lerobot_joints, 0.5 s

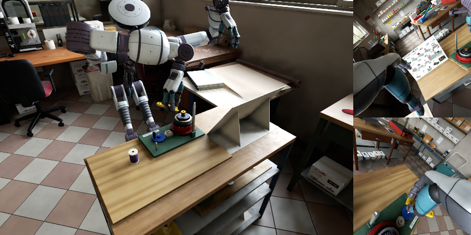R joints 148 19 -109 100 88 -105 136, 722 -21 242, 1 -2 -100, 47 -88 2, 17, tips 22 37 153, 30 74 155, 6 75 155. L joints 125 94 -49 122 96 -96 30, 477 483 423, 0 0 -100, -100 0 0, 119, tips 21 14 152, 30 -130 154, 6 -130 154. Torso joints 390. Base. Camera 1467 -424 746, -72 41 -56, 49 87 0
{"right_j1.pos": 147.8, "right_j2.pos": 18.9, "right_j3.pos": -108.5, "right_j4.pos": 100.5, "right_j5.pos": 87.6, "right_j6.pos": -105.4, "right_j7.pos": 135.6, "right_grip.pos": 14, "right_thumb_x.pos": 21.6, "right_thumb_y.pos": 37.3, "right_thumb_z.pos": 153.2, "right_index_x.pos": 29.9, "right_index_y.pos": 74.4, "right_index_z.pos": 154.8, "right_middle_x.pos": 6.0, "right_middle_y.pos": 75.1, "right_middle_z.pos": 155.0, "left_j1.pos": 124.9, "left_j2.pos": 93.8, "left_j3.pos": -48.7, "left_j4.pos": 122.4, "left_j5.pos": 96.4, "left_j6.pos": -96.4, "left_j7.pos": 29.7, "left_grip.pos": 100, "left_thumb_x.pos": 21.5, "left_thumb_y.pos": 13.6, "left_thumb_z.pos": 151.9, "left_index_x.pos": 29.9, "left_index_y.pos": -129.6, "left_index_z.pos": 153.6, "left_middle_x.pos": 5.8, "left_middle_y.pos": -130.1, "left_middle_z.pos": 154.5, "t1.pos": 390.1, "forward.pos": 0.0, "left.pos": 0.0, "turn_left.pos": 0.0}

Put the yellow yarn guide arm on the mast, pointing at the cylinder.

{"right_j1.pos": 151.8, "right_j2.pos": 3.6, "right_j3.pos": -112.3, "right_j4.pos": 80.1, "right_j5.pos": 104.8, "right_j6.pos": -111.7, "right_j7.pos": 147.5, "right_grip.pos": 2, "right_thumb_x.pos": 22.3, "right_thumb_y.pos": 50.0, "right_thumb_z.pos": 149.7, "right_index_x.pos": 29.5, "right_index_y.pos": 67.7, "right_index_z.pos": 152.0, "right_middle_x.pos": 5.5, "right_middle_y.pos": 69.5, "right_middle_z.pos": 152.9, "left_j1.pos": 124.9, "left_j2.pos": 94.1, "left_j3.pos": -48.8, "left_j4.pos": 122.5, "left_j5.pos": 96.5, "left_j6.pos": -96.1, "left_j7.pos": 29.7, "left_grip.pos": 100, "left_thumb_x.pos": 21.5, "left_thumb_y.pos": 13.6, "left_thumb_z.pos": 151.9, "left_index_x.pos": 29.9, "left_index_y.pos": -129.6, "left_index_z.pos": 153.6, "left_middle_x.pos": 5.8, "left_middle_y.pos": -130.1, "left_middle_z.pos": 154.5, "t1.pos": 391.3, "forward.pos": 0.1, "left.pos": 0.0, "turn_left.pos": 0.0}
